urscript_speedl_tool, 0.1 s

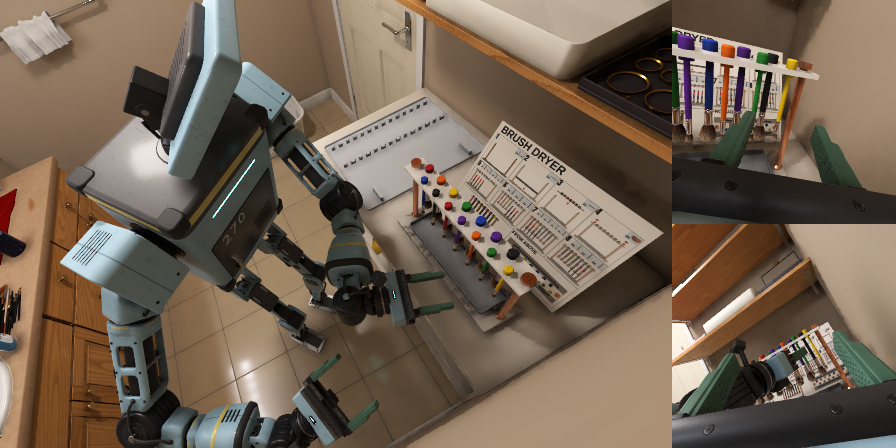R -104 684 74, 77 -45 45, 61 31 -73, 99. L 98 698 255, 99 0 10, 10 0 -99, 60. Base. Camera 906, -17 82 54, 98 20 0

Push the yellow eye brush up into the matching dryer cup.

halt
